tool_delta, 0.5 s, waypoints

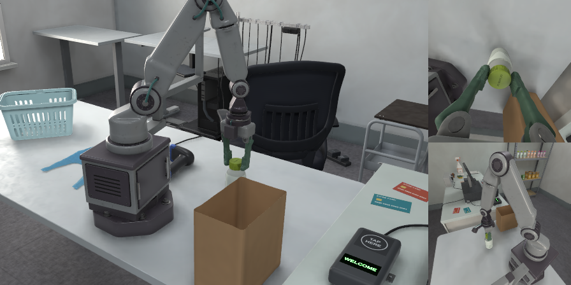R 70 541 1115, 0 100 0, 81 0 -59, 39. Camera 699, 1 40 92, 100 -1 0

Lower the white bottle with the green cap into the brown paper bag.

R467526347501500500490
